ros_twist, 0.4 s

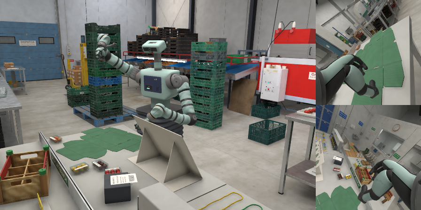R 556 -38 546, 14 32 -94, 91 33 24, 22, tips 13 15 90, 13 63 91, 5 36 63. L 419 184 73, 9 -14 -99, -56 81 -17, 22, tips 13 -15 90, 14 -63 91, 5 -36 62. Base. Camera 1588 1293 655, -75 -62 -24, -64 77 1

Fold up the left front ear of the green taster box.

right_twist: {linear: {x: 0.001, y: 0.000, z: 0.000}, angular: {x: 0.00, y: 0.00, z: 0.00}}
right_gripper: {position: 0.022}
right_thumb: {thumb_x: 0.000, thumb_y: 0.000, thumb_z: 0.000}
right_index: {index_x: 0.000, index_y: 0.000, index_z: 0.000}
right_middle: {middle_x: 0.000, middle_y: 0.000, middle_z: 0.000}
left_twist: {linear: {x: -0.013, y: 0.007, z: -0.015}, angular: {x: -0.02, y: -0.02, z: 0.02}}
left_gripper: {position: 0.022}
left_thumb: {thumb_x: 0.000, thumb_y: 0.000, thumb_z: 0.000}
left_index: {index_x: 0.000, index_y: 0.000, index_z: 0.000}
left_middle: {middle_x: 0.000, middle_y: 0.000, middle_z: 0.000}
cmd_vel: {linear: {x: 0.000, y: 0.000}, angular: {z: 0.000}}
